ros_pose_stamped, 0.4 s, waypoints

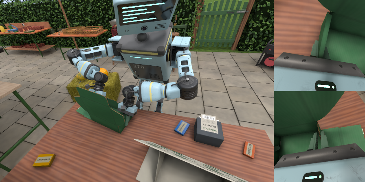R 542 -201 76, 69 -1 -72, -2 -100 -1, 11. L 543 31 24, 44 -5 -89, -9 -100 2, 9. Base. Camera 941 347 657, -70 -37 -62, -41 91 -9
right_pose: {position: {x: 0.5417, y: -0.2009, z: 0.0764}, orientation: {x: -0.927, y: 0.010, z: -0.374, w: 0.001}}
right_gripper: {position: 0.0111}
left_pose: {position: {x: 0.5429, y: 0.0310, z: 0.0237}, orientation: {x: 0.972, y: -0.041, z: 0.229, w: 0.018}}
left_gripper: {position: 0.0089}
base: {forward: 0.0000, left: 0.0000, turn_left: 0.000}

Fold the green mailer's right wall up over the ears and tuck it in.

right_pose: {position: {x: 0.5264, y: -0.2389, z: 0.1149}, orientation: {x: -0.954, y: 0.018, z: -0.299, w: -0.003}}
right_gripper: {position: 0.0071}
left_pose: {position: {x: 0.5432, y: 0.0324, z: 0.0196}, orientation: {x: 0.971, y: -0.039, z: 0.233, w: 0.019}}
left_gripper: {position: 0.0019}
